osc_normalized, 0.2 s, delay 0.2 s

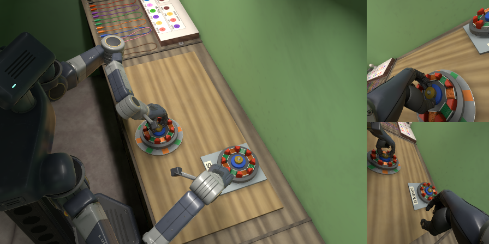R 499 -283 998, 0 0 -100, 71 70 0, 13, tips 15 28 124, 15 67 125, 6 44 74, -10 40 66, -21 39 60. L 432 98 878, 0 0 -100, -90 -43 0, 28, tips 15 -25 125, 24 -67 126, 6 -68 125, -10 -40 66, -22 -40 60. Base. Camera 226 -745 2011, 22 58 -79, 94 -34 0

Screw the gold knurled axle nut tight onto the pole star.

[0.000, 0.000, 0.000, 0.000, 0.000, 0.000, 0.74, 0.000, 0.000, 0.000, 0.000, 0.000, 0.000, 0.000, 0.000, 0.000, 0.000, 0.000, 0.000, 0.000, 0.000, 0.000, 0.002, 0.000, 0.000, 0.002, 0.002, -0.023, 0.78, 0.006, -0.040, -0.013, -0.007, 0.016, -0.007, 0.000, 0.014, -0.010, 0.002, 0.002, -0.017, 0.001, 0.000, -0.014, 0.000, 0.000, 0.000]
